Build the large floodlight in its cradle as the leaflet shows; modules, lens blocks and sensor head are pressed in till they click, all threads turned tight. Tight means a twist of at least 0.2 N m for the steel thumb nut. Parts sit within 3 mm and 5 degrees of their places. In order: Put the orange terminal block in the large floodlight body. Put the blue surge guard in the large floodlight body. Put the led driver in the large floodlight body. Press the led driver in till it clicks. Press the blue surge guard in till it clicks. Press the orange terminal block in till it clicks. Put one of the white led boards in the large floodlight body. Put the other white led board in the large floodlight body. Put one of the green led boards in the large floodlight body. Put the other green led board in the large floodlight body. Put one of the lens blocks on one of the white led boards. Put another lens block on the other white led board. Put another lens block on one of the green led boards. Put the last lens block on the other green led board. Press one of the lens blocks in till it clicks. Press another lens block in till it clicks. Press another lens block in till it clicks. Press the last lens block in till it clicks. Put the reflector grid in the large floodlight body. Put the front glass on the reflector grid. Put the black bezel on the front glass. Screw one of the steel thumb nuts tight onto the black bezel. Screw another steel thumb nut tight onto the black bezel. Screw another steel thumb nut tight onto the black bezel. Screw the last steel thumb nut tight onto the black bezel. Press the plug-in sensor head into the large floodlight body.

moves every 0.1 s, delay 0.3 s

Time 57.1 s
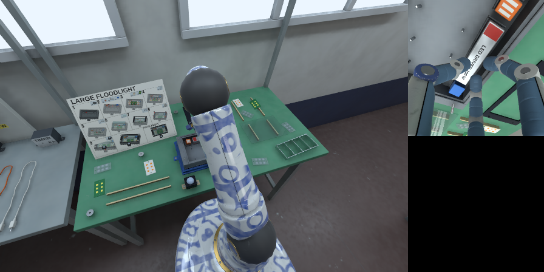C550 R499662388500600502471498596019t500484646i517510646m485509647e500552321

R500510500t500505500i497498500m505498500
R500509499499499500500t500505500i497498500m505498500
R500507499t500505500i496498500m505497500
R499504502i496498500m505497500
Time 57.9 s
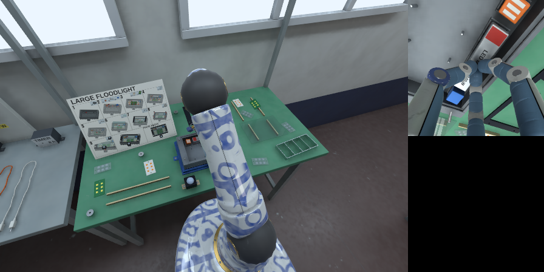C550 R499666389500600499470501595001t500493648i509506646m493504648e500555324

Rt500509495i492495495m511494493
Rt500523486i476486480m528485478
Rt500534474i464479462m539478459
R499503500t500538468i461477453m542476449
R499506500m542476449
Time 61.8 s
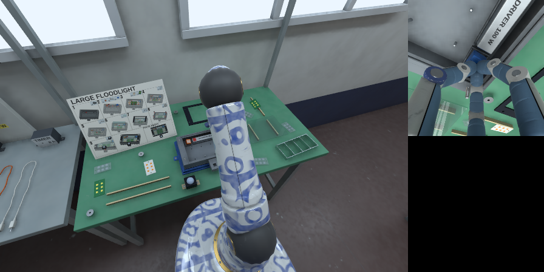C550 R518667395500600499470501595000t500492646i508505645m494505647e509557330

Ri499499501m501499501
Rt500497500i498499500m501499500
R500502500t500497501i497499500
R500505500i496499500m501499500
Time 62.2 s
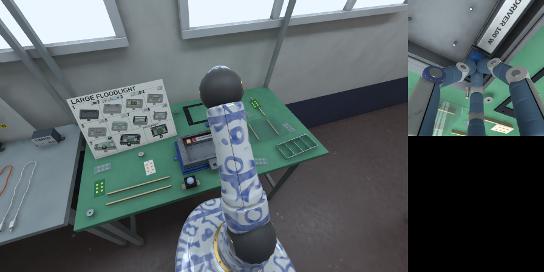C550 R518667396500600499470501595001t500491646i509505646m494505647e509557330

R500507500t500499500i499500499m501499499
R501510500t500514492i482491487m518490487
R501513500t500527481i467483469m533481468
R500514499t500533473i460479455m539477453
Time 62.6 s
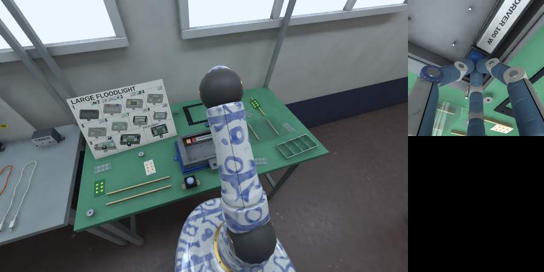C550 R518667396499600499470500595002t500489646i508503647m495503647e509557330

R500513499t500532475i461480457m539478455
R500512499
R500513499m538478456
Rt500530476
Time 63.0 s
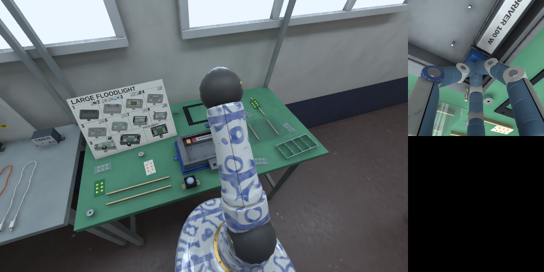C550 R518669396499600500470500595000t500493644i506501644m497502644e509558331

hold
hold
R500497500
R497491498
R488482495
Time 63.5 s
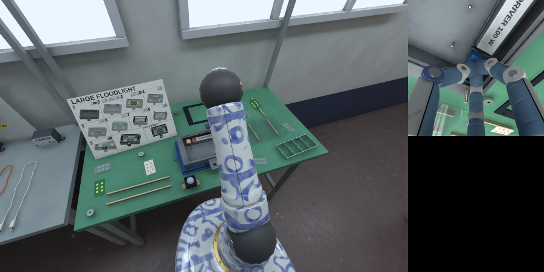C550 R518669397499600500470500595000t500493643i506501644m497502644e509559332

R476477491
R471485491
R483495495
hold
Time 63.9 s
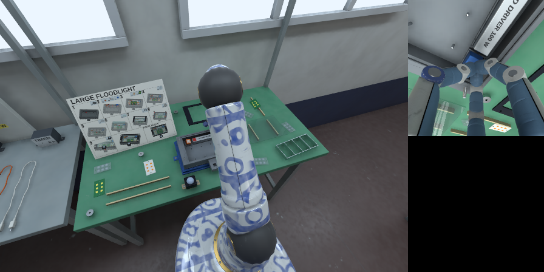C550 R514664395500600499470500595000t500493643i506501644m497502644e508556329

hold
R484498495t500527480i464482464m534479462
R466496490t500521485i470485473m529482471
R456496486t500516489i476488480m523485479
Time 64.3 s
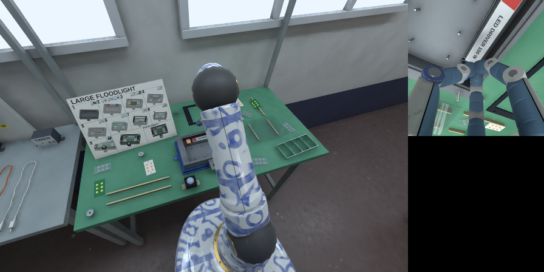C550 R509661393500600499470501595000t500493643i506501644m497502644e505554325

R455498485t500510494i483492488m516489487
R459499487500500501500t500504497i491496494m508493493
R464499489t500498500i499501499m500498499
R473499491t500497501i500501500m499499500
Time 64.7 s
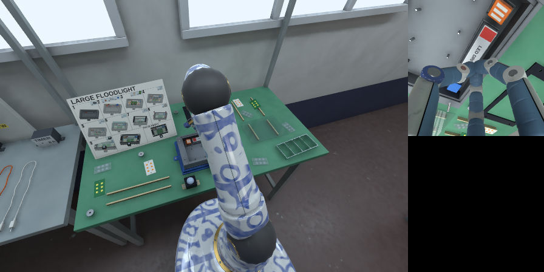C550 R494660388500600499470501595000t500492644i507500644m497502644e501552321

R481499493t500498500i500501500
R490499497
Rt500513492i483491487m517490486
Rt500526482i469483470m531482468
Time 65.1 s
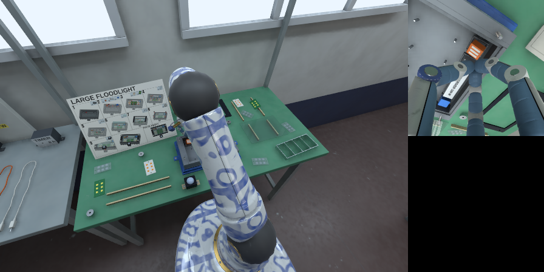C550 R480660383500600499470500595001t500488645i508501645m495502645e495552317

Rt500529478i466482463m534480461
Rt500522484i472486473m527483471
Rt500516489i479489482m521487480
Rt500510494i486493489m514491488
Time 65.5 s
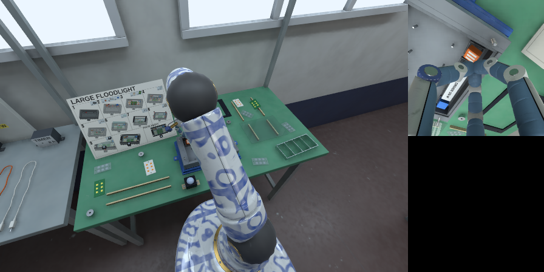C550 R478659383499600499470500595000t500491643i507499642m497501643e494552317

Rt500503497i493497495m507496494
Rt500497501i501501501m499501500
Rt500496502i503502502m497502502
Rt500497501
Rt500503499i498499498m503499498
Rt500518489i479489483m521488482
Rt500530479i466482465m534481463
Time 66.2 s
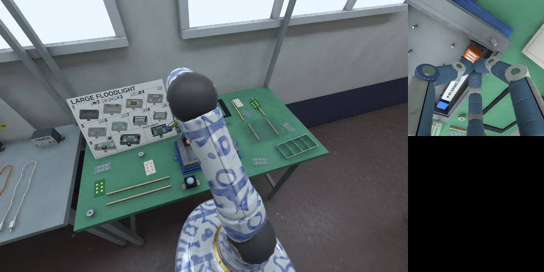C550 R478659383499600499470500595004t500487644i510501644m494502645e494552317

Rt500530478i466482463m534481461
Rt500523484i471486473m528483471
Rt500517489i476490481m521486480
Rt500511493i483494488m515489487
Rt500505497i490498495m508493494
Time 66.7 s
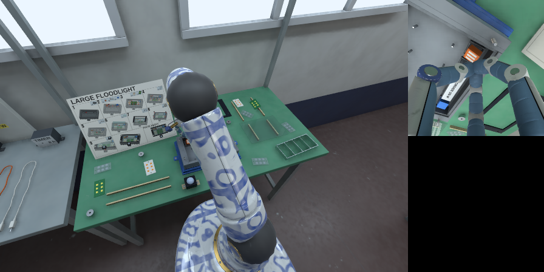C550 R478660383499600499470500595000t500492642i507498641m498502642e494552317

Rt500499500i497502500m500497499
Rt500495502i502505503m495500502
hold
Rt500498501
Rt500511494i487494491m513493491
Rt500525484i471484474m529484474
R503505498t500532475i464480459m536480458
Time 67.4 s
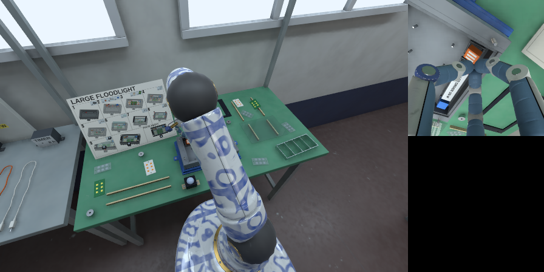C550 R478660383499600499470500595004t500487644i509502644m493502644e494552317

R506511496499500500500t500526481i469483468m532483466
R505509496t500520486i475487477m527486475
Rt500514491i482490485m521490483
Rt500508495i489493491m514494490
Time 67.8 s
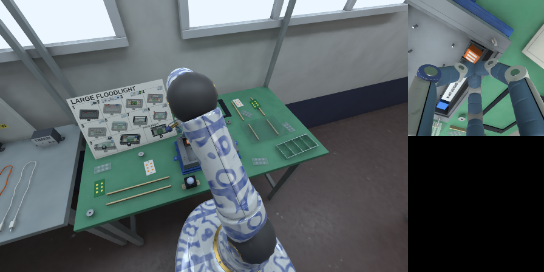C550 R479660383499600499470500595000t500492642i506501642m496500642e494552317

R500500500t500501498i496497497m507498496
Rt500495502i504502502m499503502
Rt500495501i504502502m497504502
R501504500t500496501m498503502
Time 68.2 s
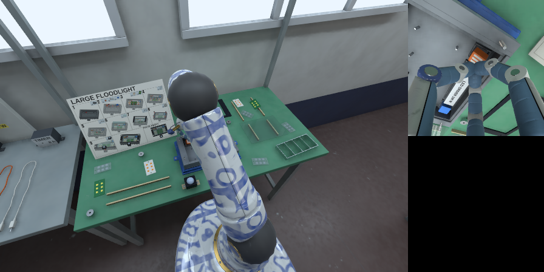C550 R480663382499600499470501595000t500491642i506501642m496501642e494552318

R501509500500500499500t500510495i488494492m512494491
R501510499t500525485i471485475m529484474
R500509500t500533476i464481460m536480458
R498506501t500525481i469484468m531482466
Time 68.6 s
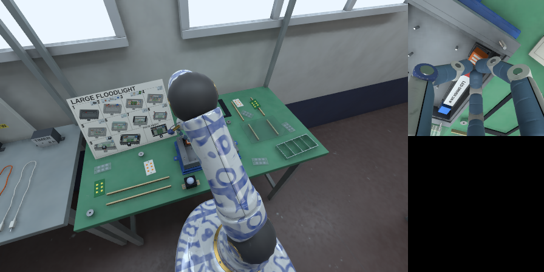C550 R480663382499600499470501595006t500486644i510502644m494504644e494553318

R496503502t500519487i474487477m524485476
R495502503t500513492i480490485m517488484
R495501503t500507496i487494491m511491491
R496500502t500501499i495498497m503495497
